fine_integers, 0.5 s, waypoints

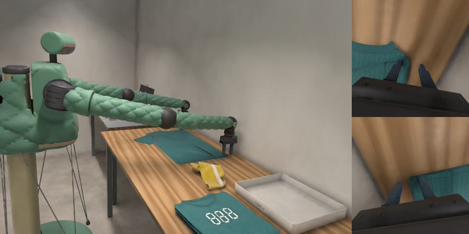R 1084 -314 23, -1 0 -100, -100 0 1, 45. L 1080 321 22, -1 0 -100, 100 0 -1, 45. Base. Camera 41 -1653 644, 43 88 -23, 90 -43 5
108357,-31366,2257,22176,-22172,-111,4506,108014,32051,2169,-22146,-22206,81,4517,0,0,0

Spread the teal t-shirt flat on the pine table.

107510,-31410,8282,22224,-22226,-53,5261,107193,32013,8294,-22125,-22189,-32,5632,10,-9,-5
